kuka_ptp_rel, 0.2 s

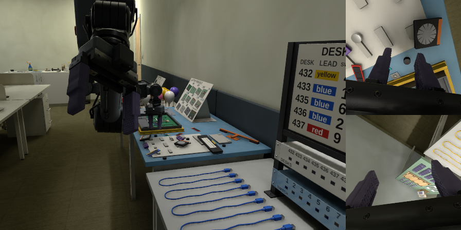R joints -6 6 93 134 4 -98 -43, -14 -706 389, -10 -67 -74, 75 43 -49, 94. L joints -30 5 -8 121 7 -91 55, 259 225 74, 0 1 -100, -79 61 0, 42. Torso joints 624. Base. Camera -19 -1100 490, 27 93 -25, 96 -27 1

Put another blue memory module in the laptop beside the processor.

R: PTP_REL {A1 0.02, A2 -0.07, A3 0.01, A4 -0.04, A5 0.00, A6 0.11, A7 -0.03}
L: PTP_REL {A1 1.96, A2 6.76, A3 -13.08, A4 -0.13, A5 1.97, A6 -0.03, A7 3.90}
